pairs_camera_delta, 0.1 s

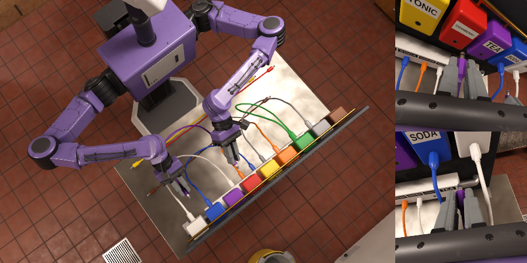R -48 208 1063, 50 76 42, -80 59 -12, 15. L 124 96 1039, 30 89 33, -73 44 -52, 15. Base. Camera 1345, -1 -21 -98

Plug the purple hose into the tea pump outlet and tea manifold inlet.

R: position x=+9 y=+27 z=+54 rotation rx=+0.4 ry=+0.4 rz=-0.1 grip=-15 | L: position x=-4 y=+7 z=+2 rotation rx=+0.1 ry=-0.1 rz=+0.0 grip=-15 | base forward=+0 left=+0 turn_left=+0.0
